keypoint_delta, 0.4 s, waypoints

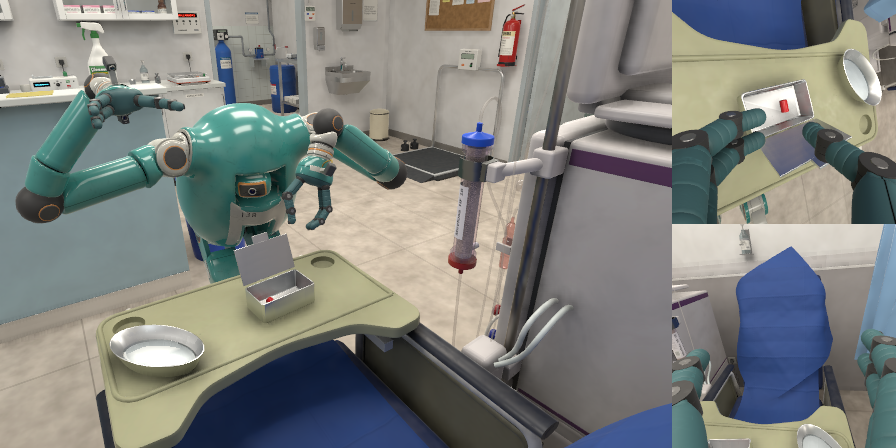R -367 139 808, 64 7 -77, -77 2 -64, 126, tips 0 -75 146, 12 74 147, -12 74 147. L -80 401 893, -25 82 -51, -85 -44 -29, 31, tips 0 25 146, 12 -23 146, -12 -24 147. Camera 594, 0 42 91, 100 1 0

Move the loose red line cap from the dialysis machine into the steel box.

done
